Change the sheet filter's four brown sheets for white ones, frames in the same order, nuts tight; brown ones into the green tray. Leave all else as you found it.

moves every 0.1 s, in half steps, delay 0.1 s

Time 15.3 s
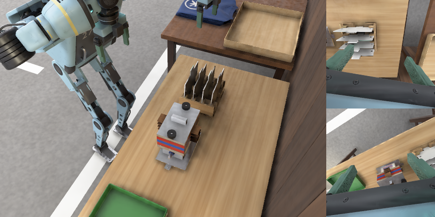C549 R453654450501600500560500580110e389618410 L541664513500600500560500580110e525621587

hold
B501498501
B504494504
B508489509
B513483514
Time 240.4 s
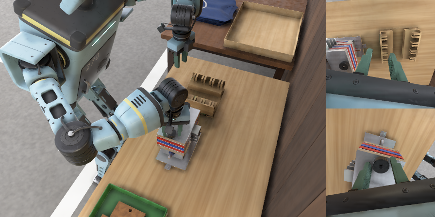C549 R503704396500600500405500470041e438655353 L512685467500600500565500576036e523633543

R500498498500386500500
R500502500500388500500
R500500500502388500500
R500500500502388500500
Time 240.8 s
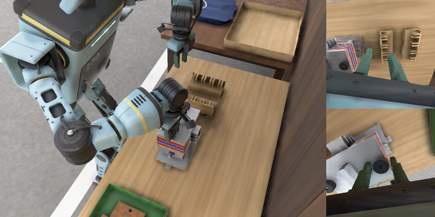C549 R503704395500600500460500408041e438654353 L512685467500600500565500576036e523633543

R500500500500388500500e500492500
R500500500500386500500
R500500500502386500500
R500502500502388502500
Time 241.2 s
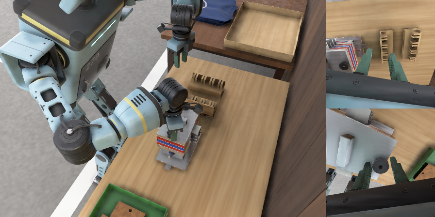C549 R503704395500600500543500410041e437654353 L512685467500600500565500576036e523633543

R500500500500388500500
R500500500500388500500
R500500500502388500500
R500500500502386500500e502492500
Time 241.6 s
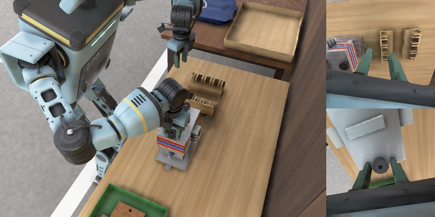C549 R503704395500600500596500472041e438654353 L512685467500600500565500576036e523633543

R500500500500386500500
R500500500500388500500
R500498500502388502500
R500500500502388502500
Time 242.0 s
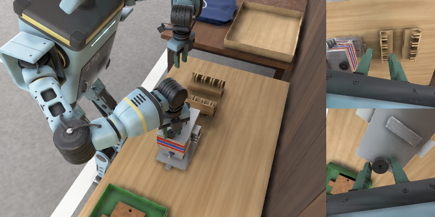C549 R503704395500600500578500563041e438653353 L512684467500600500565500576036e523633543

R500500500500386500500
R500500500500386500500
R500500500502388500500e500492500
R500500500502388502500
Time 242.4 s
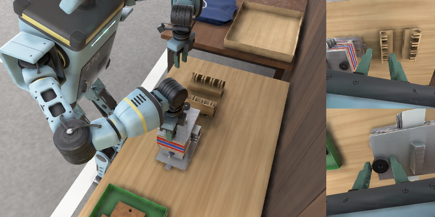C549 R503704395500600500515500599041e437653353 L512684467500600500565500576036e523633543

R500498500500390500483
R500502500500454500500
R500500500500546500500
R500500500500598500500
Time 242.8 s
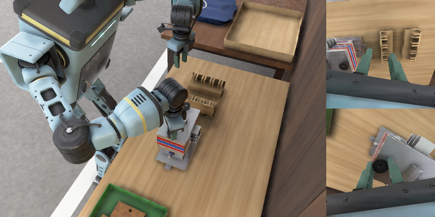C549 R503704395500600500486500599030e437653353 L512685467500600500565500576036e523633543

R500500500498612500500
R500500500498614500493e500498500
R500502500498614500500
R500500500498612500504
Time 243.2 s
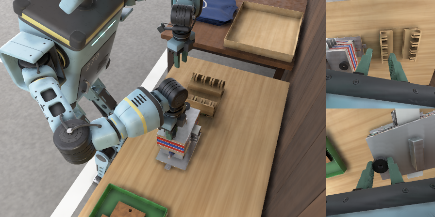C549 R503704395500600500565500576030e438653353 L512684467500600500565500576036e523633543

R500500500498612500500
R500500502498614500500e502498500
R500500502498614500500
R500500502498614500500
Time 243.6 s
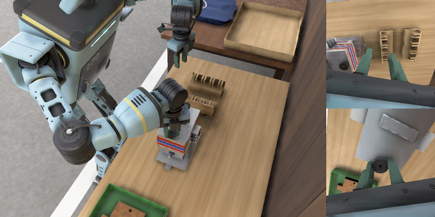C549 R503704395500600500600500501030e437653353 L512685467500600500565500576036e523633543

R502500500498612500500
R502500500500612500500
R502500500500614498500e500498500
R502500500498614498500
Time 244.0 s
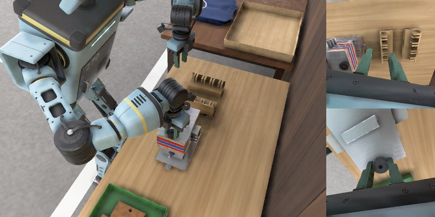C549 R503704395500600500566500425029e438654353 L512684467500600500565500576036e523633543

R502500500498614500500
R500500500498614500500
R502500500498612498500
R502500500498612498500e500498500
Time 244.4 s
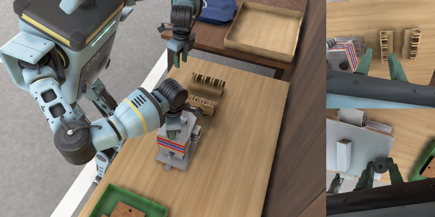C549 R503704395500600501488501401029e437655353 L512685467500600500565500576036e523633543

R502500500496614499500
R500500500496614499500
R500500500498612500500
R500500500498612500500
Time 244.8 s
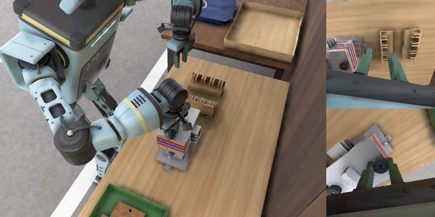C549 R503704395500600501417501444029e437655353 L512685467500600500565500576036e523633543

R500500500498614500500e502498500
R500500500498614500500
R500500500498612500500
R500500500498614500500
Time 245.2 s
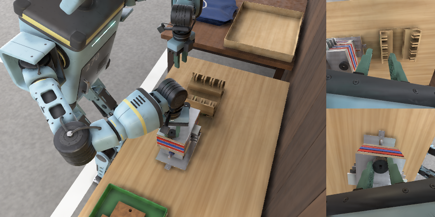C549 R503704395501600501403501526029e437655353 L512685467500600500565500576036e523633543

R500500500498592502500
R502500500498546502500
R502500500500514500500
hold
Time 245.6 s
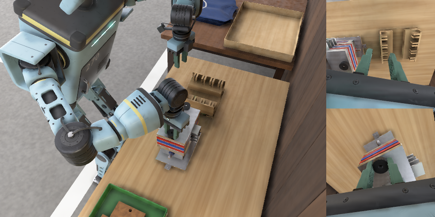C549 R503704395500600500423500563029e438656353 L512684467500600500565500576036e523633543

hold
R502500500500452500512e500492500
R502498500502406500500
R500498500502390500500
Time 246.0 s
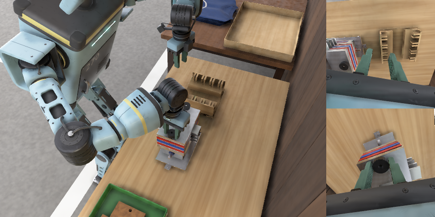C549 R503704395500600500406500534041e438655354 L512684467500600500565500576036e523633543

R498500500502390500500
R500500500500390500500
R500500500500390500500
R500500500500390502500e500492500
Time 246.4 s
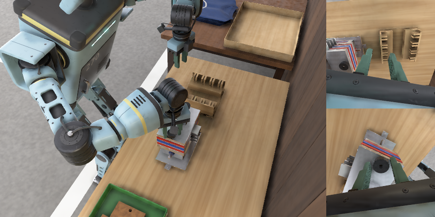C549 R503704395501600500412500453041e438655353 L512685467500600500565500576036e523633543

R500500500500390502500
R500500500502390500500
R500502500502390500500
R500500500502388500500
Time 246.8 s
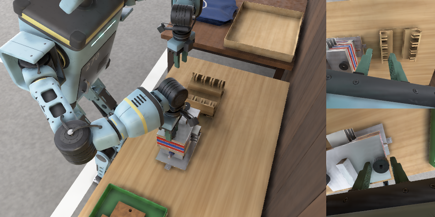C549 R503704395500600500475500403041e438654353 L512685467500600500565500576036e523633543

R500500500502388500500
R500500500500390500500e498492498
R500500500500390500500
R500498500502390500500
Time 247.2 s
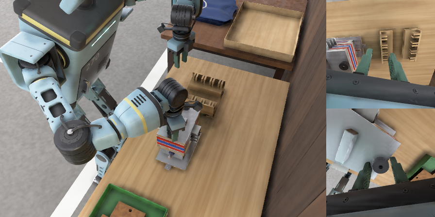C549 R503704395500600500555500417041e438653353 L512685467500600500565500576036e523633543

R500498500502390500500
R500500500500390500500
R500500500500390500500
R500500500502390502500
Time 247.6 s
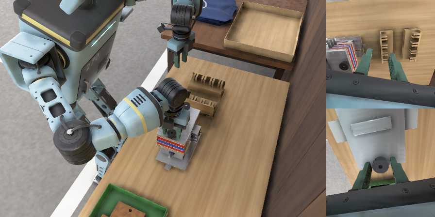C549 R503704395501600500599499484041e437654353 L512685467500600500565500576036e523633543

R500500500502390502500e502492500
R500500500502390500500
R500500500500390500500
R500500500500390500500
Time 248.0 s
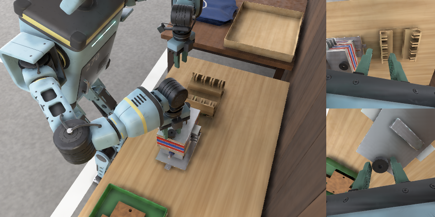C549 R503704395500600500578500562041e438653353 L512685467500600500565500576036e523633543

R500500500502390500500
R500500500502388502500
R500500500500388502500e504494503
R500500500500390500500
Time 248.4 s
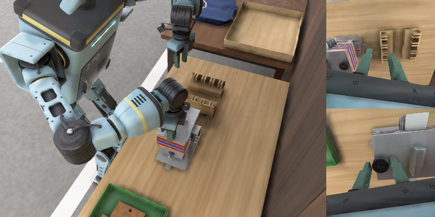C549 R503704395500600500506500600041e438653353 L512684467500600500565500576036e523633543

R500500500502406500483
R500502500500484500500
R500500500500566500500
R500500500498606500500
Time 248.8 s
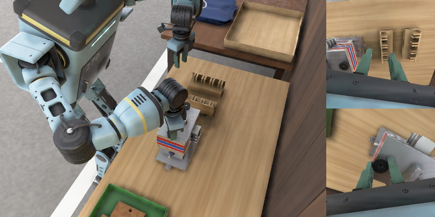C549 R503704395500600500491500600030e438653353 L512685467500600500565500576036e523633543

R500500500498614500500e500496500
R500500500498614498492
R500500500498612498500
R500500500498612500500
